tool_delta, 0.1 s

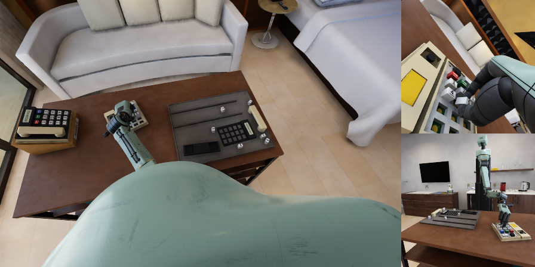R -397 799 572, 11 93 36, -43 -28 86, 3, tips 20 40 148, 22 70 149, 8 54 76, -14 51 67. Base. Head -20 60. Camera 1646, 0 87 49, 100 0 0

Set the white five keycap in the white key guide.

R500499501500500500497t502511497i501490497m500500500r500499500 B500500500
